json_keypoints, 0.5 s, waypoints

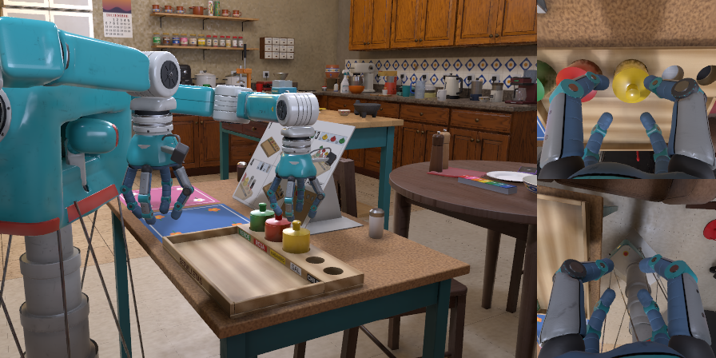R 350 -248 960, 1 1 -100, -100 0 -1, 43, tips 0 -28 123, 28 0 123, 0 28 123, -29 0 123. L 545 36 889, 0 0 -100, 99 -15 0, 56, tips 0 35 123, 35 0 123, 0 -34 124, -34 0 124. Base. Camera 631 -985 1183, -14 97 -21, 99 14 1
{"right": {"points": [349.0, -249.3, 1079.9, 381.5, -247.7, 960.2, 318.2, -247.8, 959.7], "thumb": [0.0, -28.3, 123.0], "index": [28.3, 0.0, 123.0], "middle": [0.0, 28.4, 123.0], "ring": [-28.7, 0.0, 123.5]}, "left": {"points": [545.3, 35.7, 1009.3, 582.4, 30.0, 889.2, 507.6, 41.7, 889.4], "thumb": [0.0, 34.8, 123.2], "index": [34.6, 0.0, 123.2], "middle": [0.0, -34.3, 123.6], "ring": [-34.1, 0.0, 123.7]}, "base": [0.0, 0.0, 0.000]}

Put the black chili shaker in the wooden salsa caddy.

{"right": {"points": [348.8, -248.4, 1080.6, 381.3, -246.9, 960.8, 318.1, -247.0, 960.3], "thumb": [0.0, -28.2, 122.9], "index": [28.6, 0.0, 123.1], "middle": [0.0, 28.5, 123.0], "ring": [-28.8, 0.0, 123.5]}, "left": {"points": [483.6, 133.6, 1020.0, 520.4, 127.8, 899.8, 445.7, 139.5, 900.2], "thumb": [0.0, 34.9, 123.2], "index": [34.8, 0.0, 123.1], "middle": [0.0, -34.4, 123.6], "ring": [-34.2, 0.0, 123.6]}}
